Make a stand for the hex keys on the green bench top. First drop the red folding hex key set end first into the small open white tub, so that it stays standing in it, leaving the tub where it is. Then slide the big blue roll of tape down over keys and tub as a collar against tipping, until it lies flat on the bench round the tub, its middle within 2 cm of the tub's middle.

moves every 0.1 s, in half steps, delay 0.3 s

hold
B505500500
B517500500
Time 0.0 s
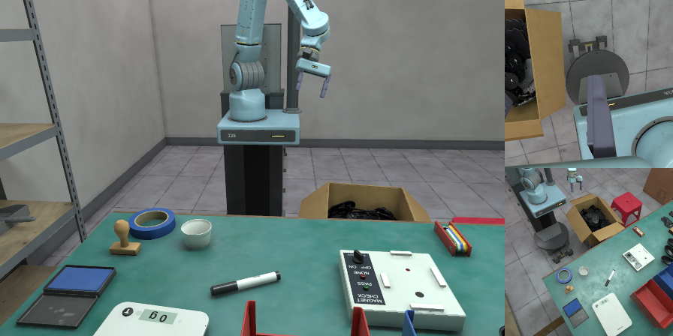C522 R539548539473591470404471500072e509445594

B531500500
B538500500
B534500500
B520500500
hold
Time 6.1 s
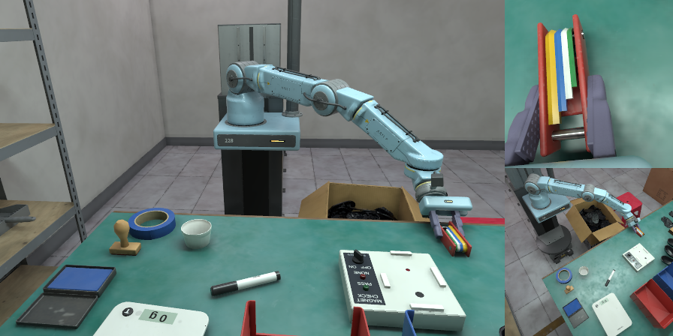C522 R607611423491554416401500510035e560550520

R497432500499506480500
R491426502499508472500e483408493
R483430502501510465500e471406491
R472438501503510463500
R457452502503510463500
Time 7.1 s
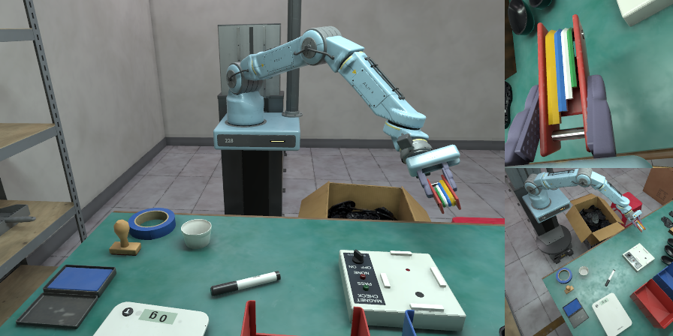C522 R595584423507556417414545523035e548510518

R417502505511512464500
R416502506513514465500
R417500505513514465500
R419500504514514467500
R416498504514514467500
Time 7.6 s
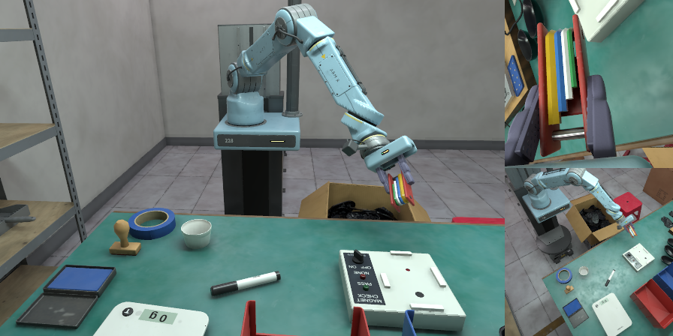C522 R573583424517560421435567537035e526498512

R417500505515514469500
R416500504517514467500
R419500504518514469500
R417500505519514470500
R417500505519514470500
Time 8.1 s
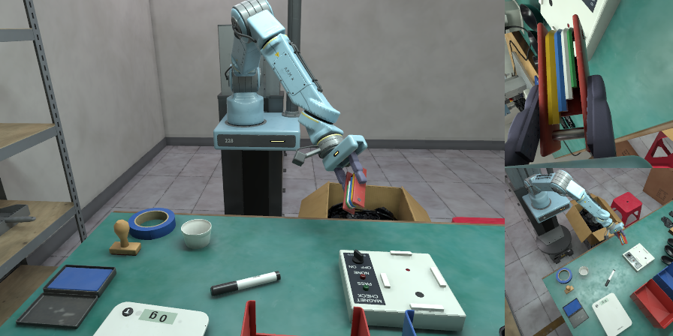C522 R551583425526564427463576553035e496496507

R417500505519516473500
R415500505522518473500
R417498505522516473500
R416500504520518475500
R417500505523518478500
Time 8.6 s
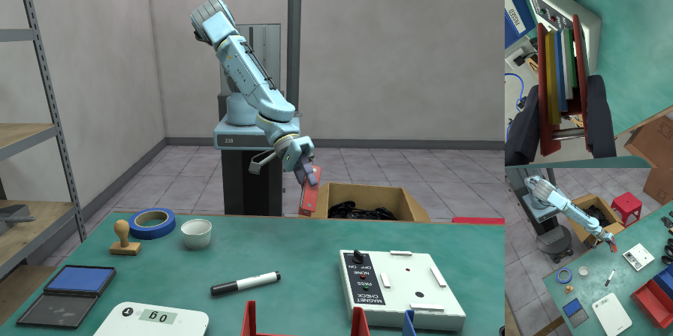C522 R528583426534569436492570571035e473496509

R417500505524518479500
R417498505524520479500e499480511
R416500506526520481500e497488508
R414500508526520481500e500492506
R416500506527520482500e500498503
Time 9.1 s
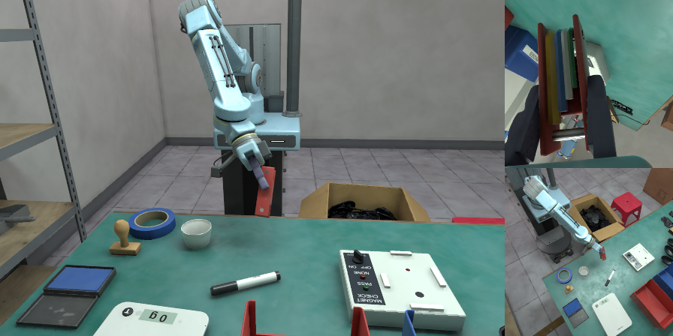C522 R505583427539574445519552583035e467492514

R420500505527522485500
R423504506527522485500
R434506506526524488500
R443508504526524488500
R460504503525522489500
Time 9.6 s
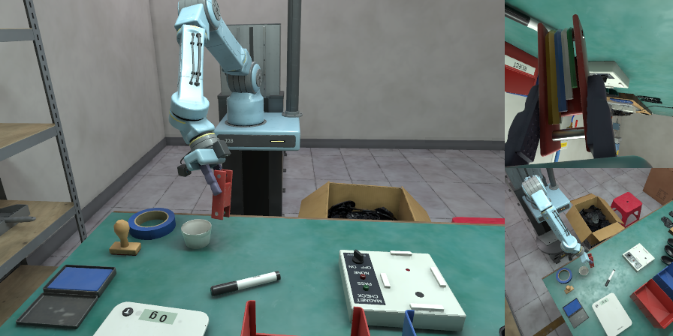C522 R484584428542579456542526587035e466492514

R469506503525522492500
R481506503519516494500
R491502502510510497500
hold
R500498500
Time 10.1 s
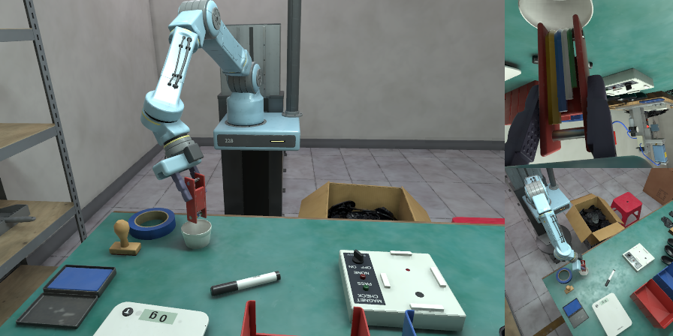C522 R473586429542584466560502580035e467496511

R500500500500500500500
hold
R500500500
R500504497
R500512494
R500526494499500498500
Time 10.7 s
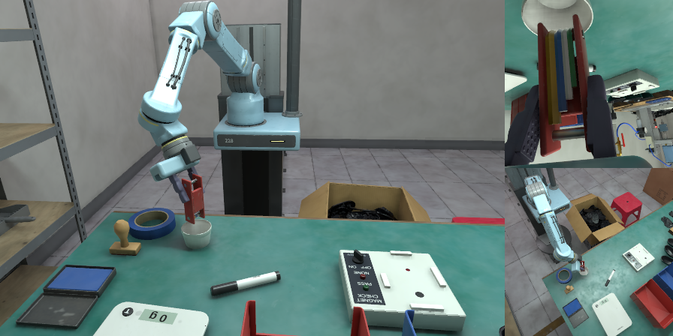C522 R472586429542585467562500579035e467496511

R500536494
R500538497
R500536500
R498530501e488518495
R498524501
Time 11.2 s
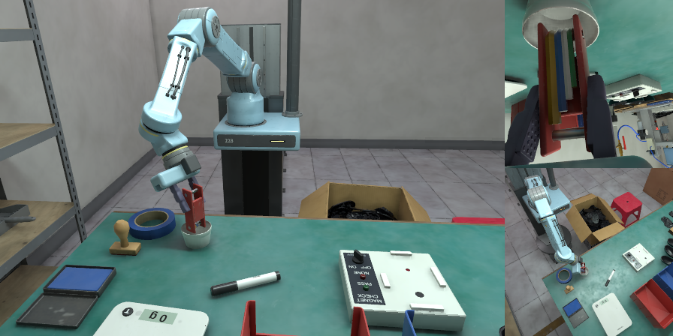C522 R472593428542584467562500579035e466502508

R498514501
R503508500
hold
hold
hold
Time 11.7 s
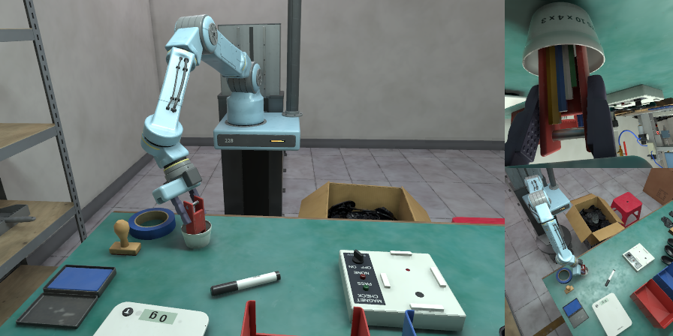C522 R472599428542584466562500579035e464505507

hold
R500502500500500500516
hold
hold
hold
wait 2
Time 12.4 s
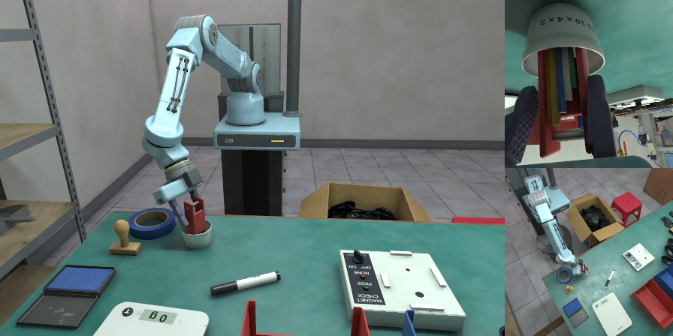C522 R472599428542584466562501579051e464505507

R500496503
R500492506
R495478512
R489458520
R481442524497498500500
R476436524494496502500
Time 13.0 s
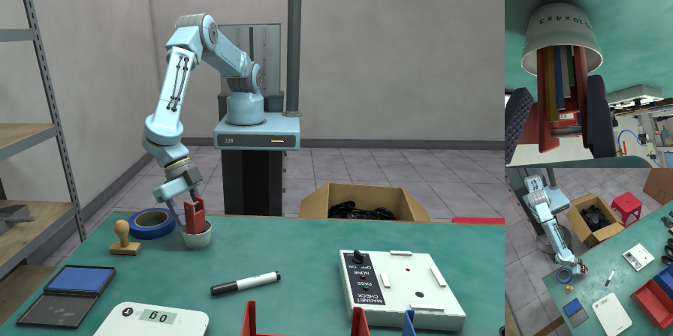C522 R472597429542584466562501579051e464503508

R474442519488492505500
R476450515481486508500
R479462510475482514500e472466535
R482476507472480516500e469474532
R487488503473480518500e474484525
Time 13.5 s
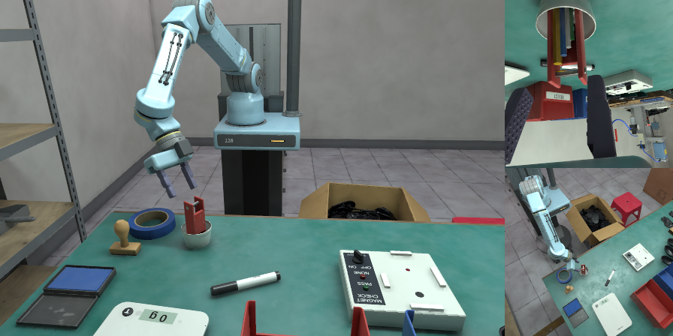C522 R466582435541582461557510582051e461490517

R490494501472482519500
R490498501473482521500
R489500502474482522500
R490500501476484524500
R489500502477484525500
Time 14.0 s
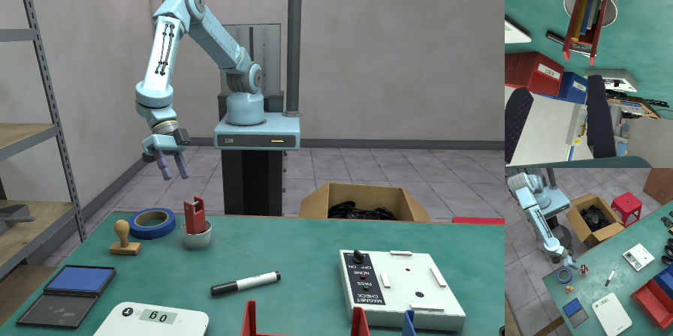C522 R462578436535577447537540584051e453485524

R487498500478484530500
R487500500479486531500
R489500502481486530500
R487500503482486531500
R487498500483486533500
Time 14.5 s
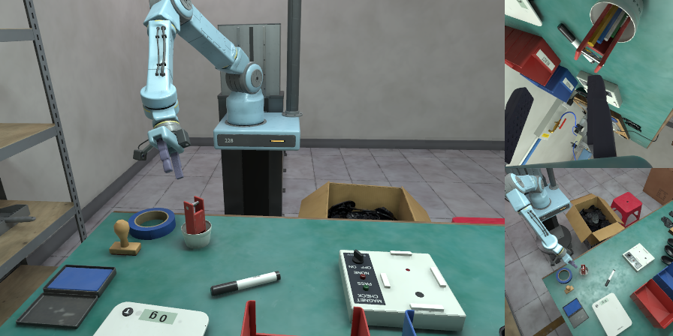C522 R459578436524573436512564576051e442487530

R487498500486486533500e465520517
R489500502487488535500e479512510
R489500502487488535500e488508505
R489498502490488535500e493506504
R485500505493490538500
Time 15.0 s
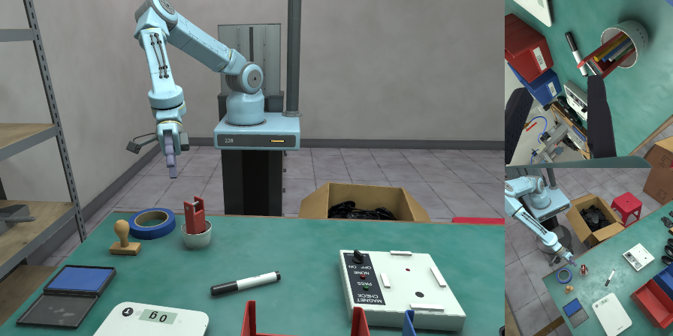C522 R455578437511568428481573566051e431492536

R487500503494490536491
R489500502496490535500
R487502503497492537500e512496492
R487508503500492537500e512498490
R487518503503490537500
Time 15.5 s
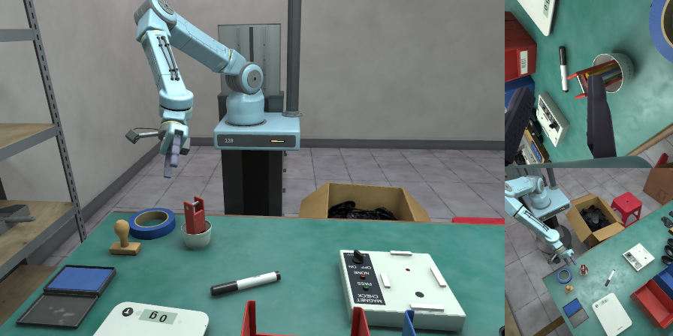C522 R452578438496564423451566558042e432492535

R487526503504490539500
R488534505506492537500
R490544503507494536500
R491548505509494538500
R493548504511492538500
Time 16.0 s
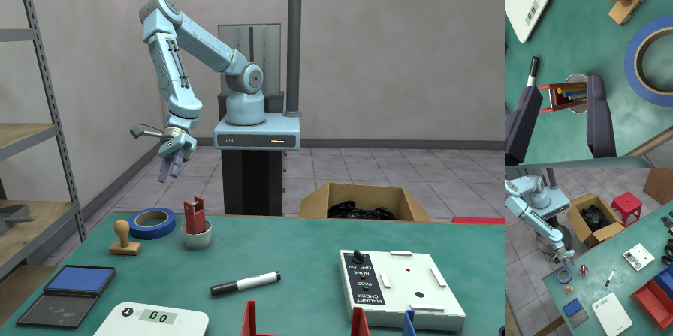C522 R448583439480561424427543554042e438492530

R493540504512492535500
R494532502515494532500
R494522502512496526500
R498514501508496519500
R498508501506498510500
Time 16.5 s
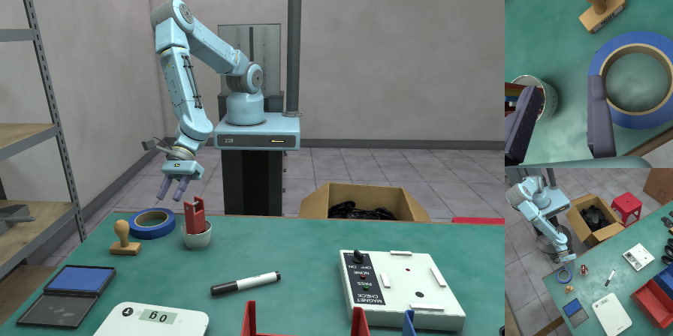C522 R446594440464560428415511551042e449496519

R500504500
hold
hold
hold
R500508497500500500494
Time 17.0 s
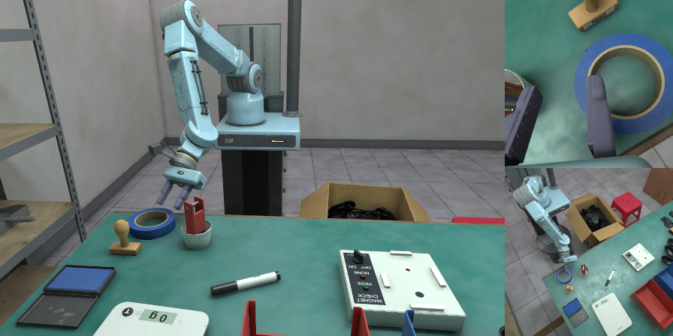C522 R446596440460559430413500550042e453497516

R500518494
R498530491
R495538488498500501500
R495540488
R497532490
R498522494
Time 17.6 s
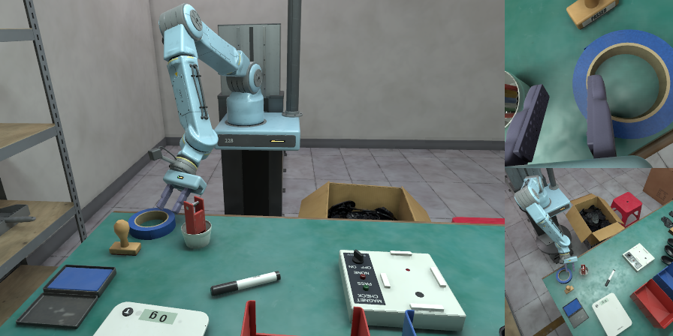C522 R446601438460559430413500550036e453502513

R502514496500500500464
hold
R503502497
hold
hold
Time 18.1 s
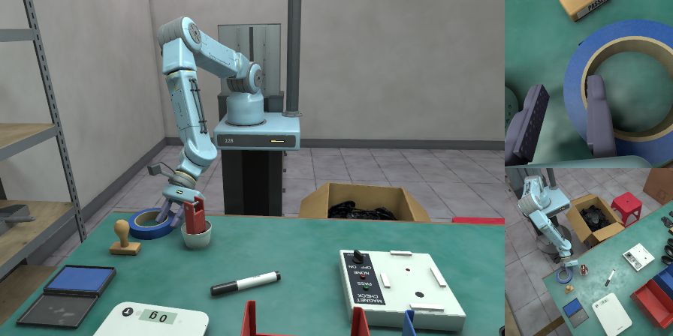C522 R445608436460559430413500550030e452507511

R500492500
R500478500
R500456500e499466517
R502440499
R505426496500504500500
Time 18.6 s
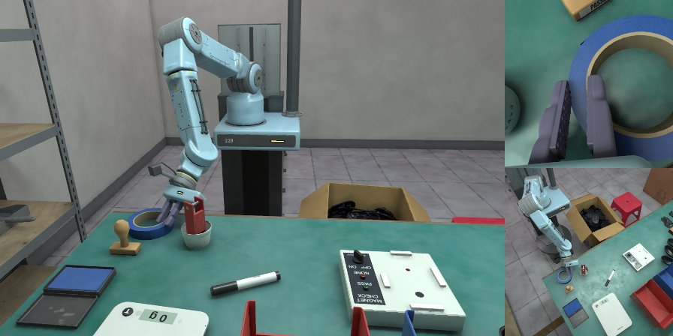C522 R445607436460559430413500550015e453506512

R515418490500508500500
R527416482500514500500
R537424473500520500500
R554440461501522502500e570480487
R570456453501524502500e571500476
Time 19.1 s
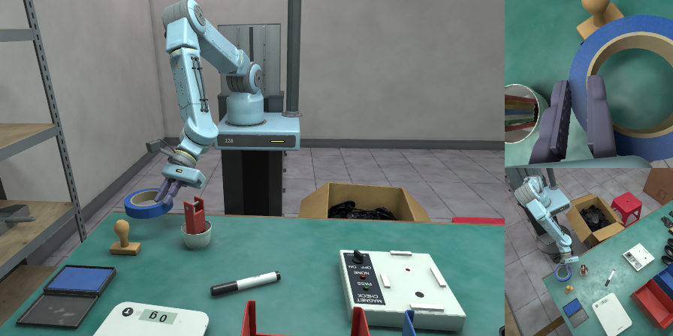C522 R448589435457559432415500553015e460491517

R575478452500524500500
R572490451498524501500
R558496460498524501500
R548500470500522500500
R531500481500516500500
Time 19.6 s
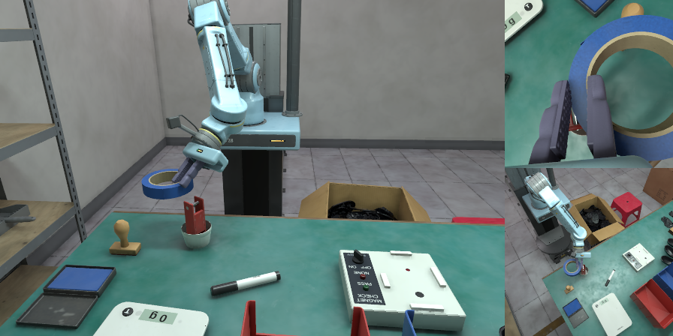C522 R464577424444560443429500570015e479492510

R519500489501510502500
R509500495
hold
hold
hold
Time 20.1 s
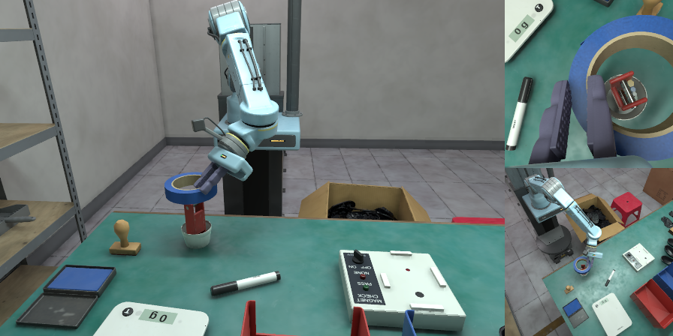C522 R474577418435560452440499580015e488499506

hold
R499506498
R500516497
R500532497500502500500
R500546497
R500554497498500501500e498540483
R500556497
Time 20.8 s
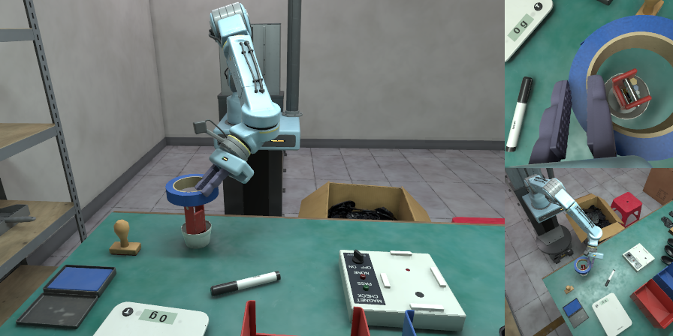C522 R474579418435560452440499580015e488501504

R500550500
R500542500
R501534502
R501526502
R501518502497500497500
